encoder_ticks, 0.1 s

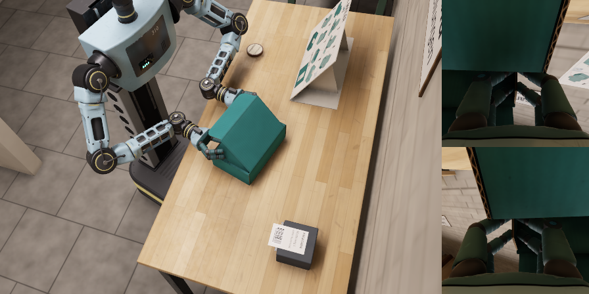R joints 23 39 -74 117 -60 -76 9, 493 -120 924, 100 -6 2, 6 100 6, 1, tips 18 -11 129, 19 7 128, -19 9 129, -19 -9 128. L joints 33 38 -85 116 -55 -83 11, 494 105 923, 100 6 1, -6 100 -7, 0, tips 19 7 130, 19 -6 131, -19 -6 131, -19 6 130. Torso joints 688. Base. Camera 1019 -665 2119, -38 39 -84, 81 58 -10
2306,2494,1210,3380,1367,1183,2145,1,18,-11,129,19,7,128,-19,9,129,-19,-9,128,2426,2476,1086,3363,1423,1102,2175,0,19,7,130,19,-6,131,-19,-6,131,-19,6,130,688,0,0,2048

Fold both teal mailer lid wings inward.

2306,2494,1208,3376,1365,1183,2146,15,18,-18,130,19,16,129,-19,17,130,-19,-17,130,2426,2475,1086,3364,1424,1102,2174,0,19,-12,119,19,22,112,-19,22,113,-19,-22,111,688,0,0,2048
